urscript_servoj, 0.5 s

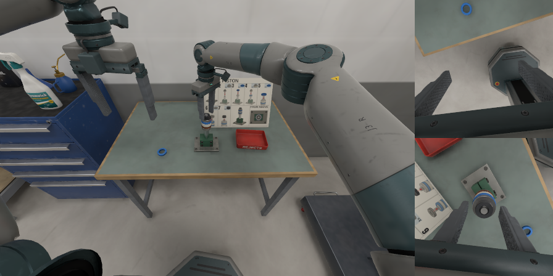R joints 102 -6 -107 52 -69 84 -3, 706 99 1002, 0 0 -100, -85 52 0, 58. L joints 120 55 -87 122 120 -103 71, 442 279 1176, 0 0 -100, 0 -100 0, 128. Torso joints 691. Base. Head 8 45. Camera 136 14 1418, 70 10 -71, 14 -99 0
servoj([1.7869, -0.1114, -1.8590, 0.9043, -1.2118, 1.4656, -0.0592]) # right
rq_move(139) # right
servoj([2.0977, 0.9659, -1.5266, 2.1314, 2.0870, -1.8022, 1.2348]) # left
rq_move(0) # left
set_torso([0.691])
set_base([0.000, 0.000, 0.0000])
set_head([0.1429, 0.7864])

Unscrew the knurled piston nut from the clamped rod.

servoj([1.7880, -0.1166, -1.8960, 0.9051, -1.1852, 1.4401, 0.0237]) # right
servoj([2.0992, 0.9651, -1.5259, 2.1297, 2.0887, -1.8037, 1.2346]) # left
set_torso([0.690])
